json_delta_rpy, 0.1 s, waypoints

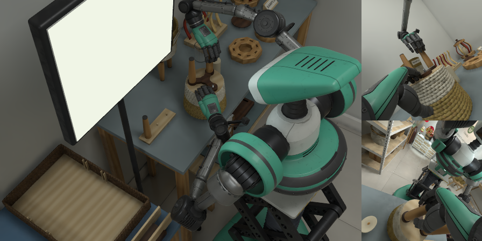R 523 -177 244, -2 0 -100, -100 9 2, 37, tips 15 21 125, 22 72 125, 4 73 125, -12 73 122, -28 75 110. L 441 -78 115, 64 -42 -65, -59 28 -76, 79, tips 15 0 124, 21 -94 125, 4 -94 126, -12 -94 121, -28 -95 107. Base. Camera -350 832 1506, 45 -43 -78, -72 -69 -4

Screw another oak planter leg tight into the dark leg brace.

{"right": {"position": {"x": 2.6, "y": -1.9, "z": -0.1}, "rotation": {"roll": -0.2, "pitch": 0.0, "yaw": 0.2}, "grip": 0.39, "thumb": {"thumb_x": -0.6, "thumb_y": -0.7, "thumb_z": -0.7}, "index": {"index_x": 0.0, "index_y": -0.8, "index_z": 0.0}, "middle": {"middle_x": 0.0, "middle_y": 0.1, "middle_z": 0.0}, "little": {"little_x": 0.0, "little_y": 0.2, "little_z": 0.0}}, "left": {"position": {"x": 1.6, "y": -0.3, "z": -5.5}, "rotation": {"roll": 0.3, "pitch": 1.0, "yaw": -0.6}, "grip": 0.66, "thumb": {"thumb_x": 0.1, "thumb_y": 0.5, "thumb_z": 0.6}, "index": {"index_x": 0.5, "index_y": 1.2, "index_z": 0.2}, "middle": {"middle_x": 0.0, "middle_y": 12.0, "middle_z": -1.0}, "ring": {"ring_x": -0.2, "ring_y": 0.2, "ring_z": 0.2}}, "base": {"forward": 0.4, "left": -0.2, "turn_left": 0.0}}
